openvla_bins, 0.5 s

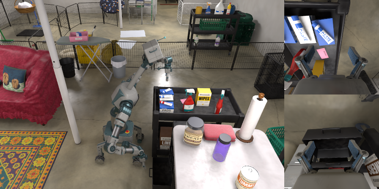R 34 712 2096, 27 79 55, 7 -59 81, 96. L 264 -171 2192, 0 81 59, 7 -59 81, 96. Base. Camera 2086, 0 -81 -59

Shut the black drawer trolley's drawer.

126 135 133 128 128 127 255 128 128 128 128 128 128 255 128 128 128
